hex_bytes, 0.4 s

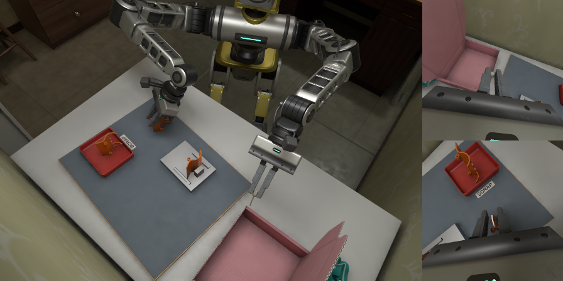R -168 785 560, -55 82 -17, -29 0 96, 20. L 131 642 260, -41 57 -71, -86 0 50, 11. Base. Camera 868, 3 85 52, 100 -4 0

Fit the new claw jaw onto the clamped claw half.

7FF801805800800800FF2800800800800800800FFF800800800
